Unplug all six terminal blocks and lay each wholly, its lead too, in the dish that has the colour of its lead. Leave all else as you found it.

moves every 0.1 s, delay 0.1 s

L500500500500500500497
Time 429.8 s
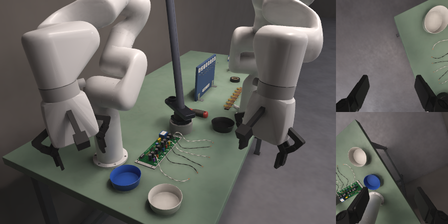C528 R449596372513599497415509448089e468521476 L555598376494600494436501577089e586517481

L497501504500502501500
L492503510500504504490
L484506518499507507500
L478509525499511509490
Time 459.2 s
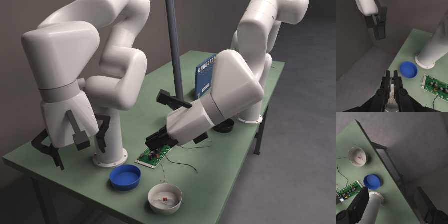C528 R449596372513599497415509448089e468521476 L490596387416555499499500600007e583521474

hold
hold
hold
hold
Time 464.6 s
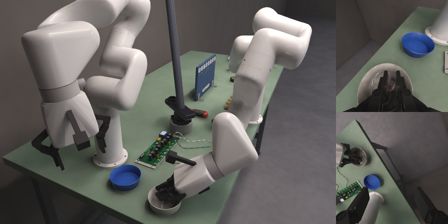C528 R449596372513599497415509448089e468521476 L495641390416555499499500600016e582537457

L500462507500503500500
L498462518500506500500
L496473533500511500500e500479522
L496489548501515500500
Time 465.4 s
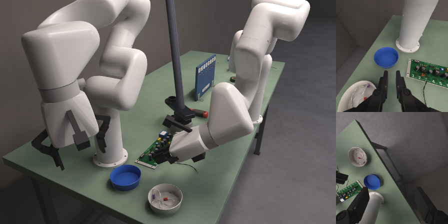C528 R449596372513599497415509448089e468521476 L493624413419555519523500597016e583524471

L496502549500517500500
L497509539501514500500
L498518529501509500500
L499524518501504500500
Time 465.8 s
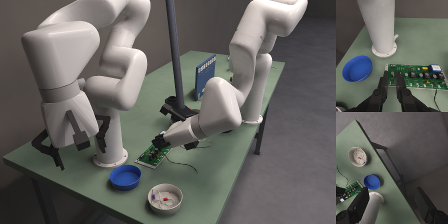C528 R449596372513599497415509448089e468521476 L491626433424555536543501590016e583521475

L499525509500502500500
L499523502500501500500
L500521500
L500518500
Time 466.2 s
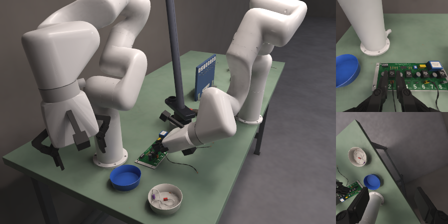C528 R449596372513599497415509448089e468521476 L491635438426555539547500588016e581525470

L500516500
L500511499
hold
hold
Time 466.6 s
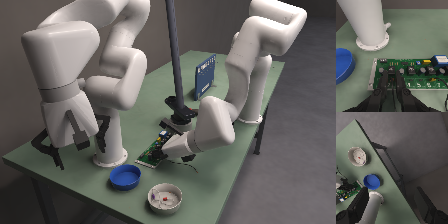C528 R449596372513599497415509448089e468521476 L491642438426554540547500588016e580528466

L500500500
hold
L500500500500500500484
L500500500
hold
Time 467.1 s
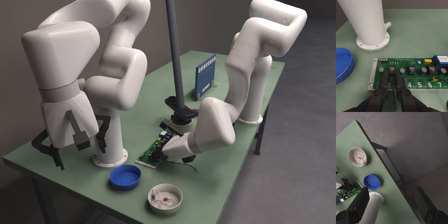C528 R449596372513599497415509448089e468521476 L491642438426555540547500588014e580529466

hold
hold
hold
L500499500
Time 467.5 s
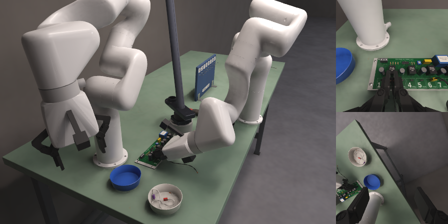C528 R449596372513599497415509448089e468521476 L491642438426555540547500588007e580529466

L500494500
L500488500
L501477500
L502470500500501500500
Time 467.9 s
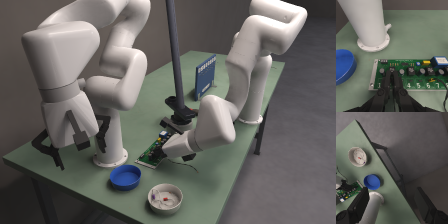C528 R449596372513599497415509448089e468521476 L491639438426555539547500588007e581528467

L506462503500504500500
L509453504499508499500
L511448503499509499500
L513447505499510499500
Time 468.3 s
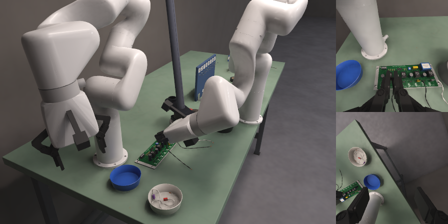C528 R449596372513599497415509448089e468521476 L493623439429556543552501585007e583520476

L518449508500510499500
L523451511500510499500
L531459518499511499500
L538469523499512499500
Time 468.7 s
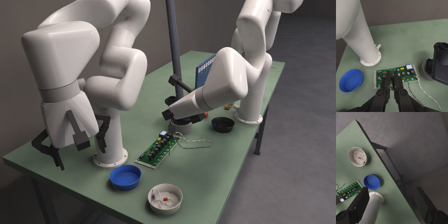C528 R449596372513599497415509448089e468521476 L501603443436558550562501578007e587513489

L544481528500512498500
L546490529500512498500
L548496531500512499500
L547499532500511499500
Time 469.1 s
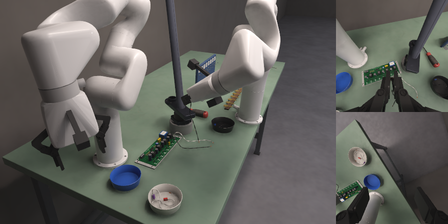C528 R449596372513599497415509448089e468521476 L518595454445560558574502568007e589509503

L546500534500511498500
L544501537499511498500
L541501541499511499500
L537500544500510499500e503503540
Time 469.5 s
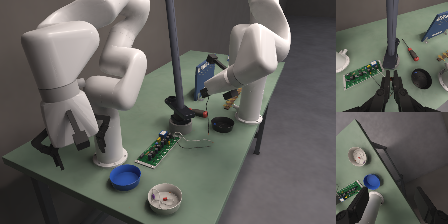C528 R449596372513599497415509448089e468521476 L536595467454562564582501557007e589509516

L532500547500510498500
L529500549500510498500
L525500547500509499500
L522500541500508499500
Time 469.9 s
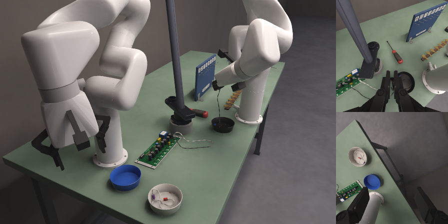C528 R449596372513599497415509448089e468521476 L549595486464563568589501546007e590511534

L518501534500507499500
L514500527500506499500
L510500520
L506500513500503500500
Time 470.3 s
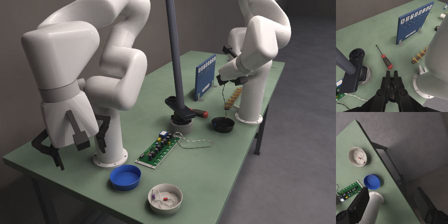C528 R449596372513599497415509448089e468521476 L555596499470565570592500539007e592517549

L503500507
hold
hold
hold
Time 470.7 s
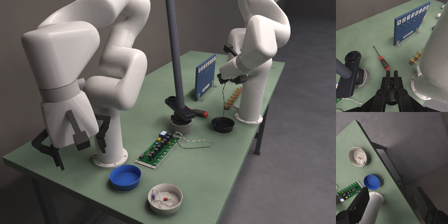C528 R449596372513599497415509448089e468521476 L557596501472564571593500537007e593519552

hold
hold
hold
hold
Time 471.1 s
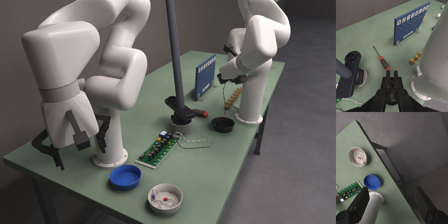C528 R449596372513599497415509448089e468521476 L557596501472564571593500537007e593519552

hold
hold
hold
hold
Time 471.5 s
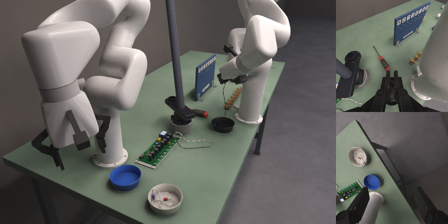C528 R449596372513599497415509448089e468521476 L557596501472564571593500537007e593519552

hold
hold
hold
hold
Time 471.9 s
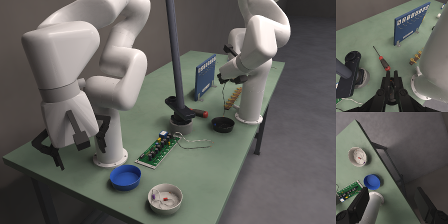C528 R449596372513599497415509448089e468521476 L557596501472564571593500537007e593519552

L498508499
L496516499
L494524499
L493528498
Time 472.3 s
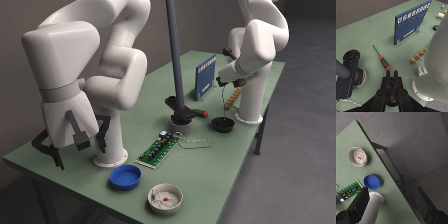C528 R449596372513599497415509448089e468521476 L556600501472564572593500537007e593517550

L496530499
L499530499
L500529497
L501528495
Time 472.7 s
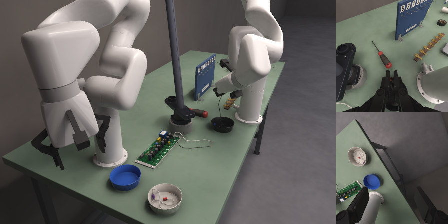C528 R449596372513599497415509448089e468521476 L554611500472564572593500537007e592514542

L502527494
L502527494
L502527493
L502526493
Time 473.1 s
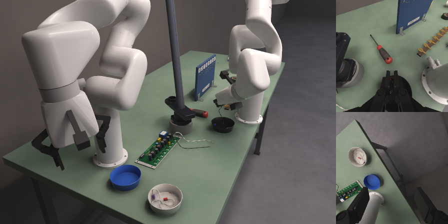C528 R449596372513599497415509448089e468521476 L555622498472564572593500537007e591510530

L501526494
L501526495
L501526496
L501524497
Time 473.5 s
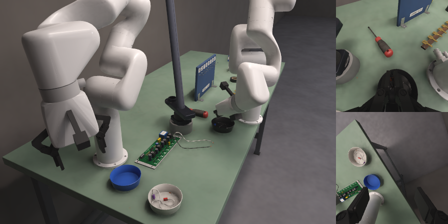C528 R449596372512599497415509448089e468521476 L555633496472564572593500537007e590509515

L500521499
L500517500
L500510500
L500504500
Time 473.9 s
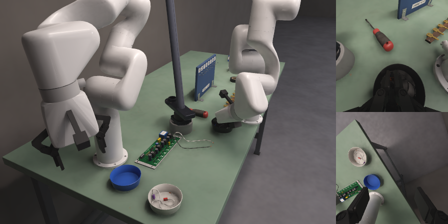C528 R449596372513599497415509448089e468521476 L555641495472564572593500537007e590509503

hold
hold
hold
hold
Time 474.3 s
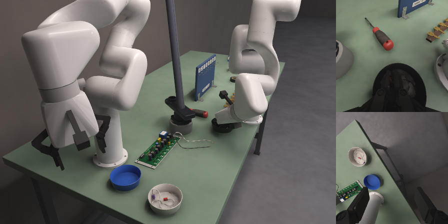C528 R449596372513599497415509448089e468521476 L555642495472564571593500537007e589510502

L500500500500500500510
L500500500500500500509
hold
hold
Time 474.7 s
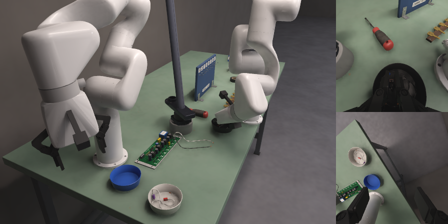C528 R449596372513599497415509448089e468521476 L555642495472564571593500537014e589510502

hold
hold
L500494500
L500485500500499500500
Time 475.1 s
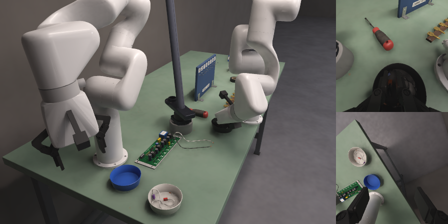C528 R449596372513599497415509448089e468521476 L555641495472564571593500537016e589510502

L499473497
L496461493501498500500
L489461481501495501500
L481473467502491501500
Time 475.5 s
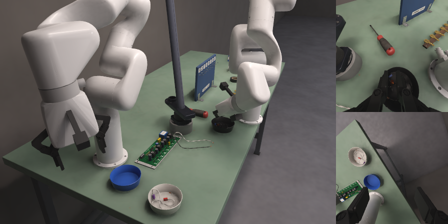C528 R449596372513599497415509448089e468521476 L554630493470565570592500539016e590509515

L475486456503489502500
L472494451503489502500
L470497451502489502500
L467498453501488501500
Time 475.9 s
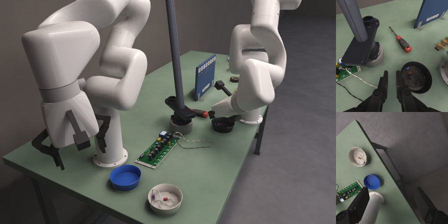C528 R449596372513599497415509448089e468521476 L544624476459562567585500552016e590509508

L462499458501487501500
L456500465502485502500
L450501475502482503500
L445501486502481503500
